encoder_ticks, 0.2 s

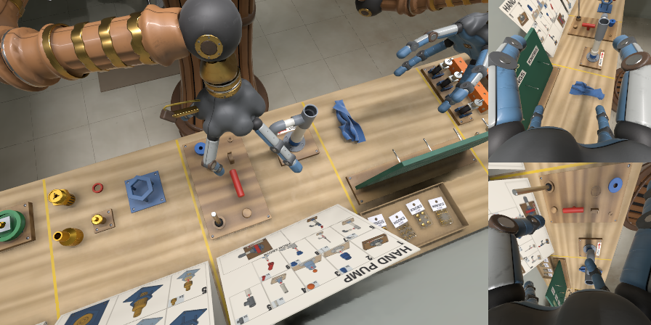R joints 25 84 -79 111 79 -95 -59, 628 40 282, 17 11 -98, -79 61 -7, 119, tips 0 -74 179, 146 0 157, 0 65 179, -146 0 157. L joints 93 41 -45 108 97 -110 79, 501 540 280, 44 -68 -59, -43 -73 53, 195, tips 0 110 179, 110 0 179, 0 -110 179, -110 0 179. Torso joints 337. Camera 855 15 816, -32 6 -95, 11 99 3
2334,3006,1143,3314,2943,973,1376,119,0,-74,179,146,0,157,0,65,179,-146,0,157,3104,2510,1537,3278,3156,800,2946,195,0,110,179,110,0,179,0,-110,179,-110,0,179,337

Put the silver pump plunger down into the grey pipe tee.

2406,2977,1147,3366,2873,1021,1390,101,0,-65,179,146,0,158,0,52,179,-146,0,158,3104,2510,1537,3278,3155,800,2946,195,0,110,179,110,0,179,0,-110,179,-110,0,179,337
